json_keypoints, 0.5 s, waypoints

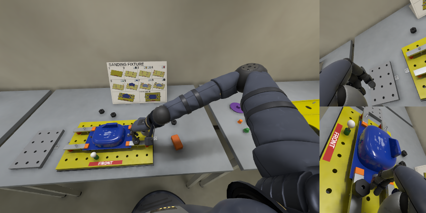R 419 10 89, 0 0 -100, 50 86 0, 42, tips 15 19 124, 23 78 126, 6 74 125, -10 41 66, -21 39 60. L 361 470 302, -1 0 -100, -100 -9 1, 20, tips 15 -23 124, 15 -71 125, 6 -43 74, -10 -40 66, -21 -39 60. Base. Head -14 46. Camera 129 -17 600, 67 -17 -72, -24 -97 0
{"right": {"points": [419.0, 9.5, 208.6, 403.6, -17.0, 88.6, 434.6, 36.1, 88.6], "thumb": [15.0, 19.4, 124.1], "index": [23.0, 78.0, 125.8], "middle": [6.3, 73.8, 124.9], "ring": [-9.9, 40.5, 65.8], "little": [-21.3, 38.6, 59.7]}, "left": {"points": [362.0, 470.3, 421.6, 341.6, 468.1, 301.7, 381.2, 471.7, 301.5], "thumb": [14.5, -22.7, 124.0], "index": [15.3, -71.3, 125.4], "middle": [6.2, -43.5, 74.1], "ring": [-10.0, -39.8, 65.8], "little": [-21.3, -39.0, 59.7]}, "base": [0.0, 0.0, 0.000], "head": [-0.239, 0.804]}

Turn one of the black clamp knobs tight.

{"right": {"points": [390.9, -4.1, 208.4, 376.8, -28.3, 88.5, 404.7, 19.9, 88.4], "thumb": [15.2, 20.1, 124.1], "index": [23.9, 67.1, 124.2], "middle": [6.2, 74.0, 124.9], "little": [-21.1, 38.6, 59.9]}, "left": {"points": [361.1, 469.0, 422.4, 340.8, 467.0, 302.5, 380.3, 470.5, 302.3], "thumb": [14.7, -22.7, 124.0], "index": [15.2, -71.0, 125.3], "middle": [6.1, -43.6, 74.3], "little": [-21.0, -38.9, 59.7]}, "base": [-0.2, 0.0, 0.000], "head": [-0.237, 0.805]}
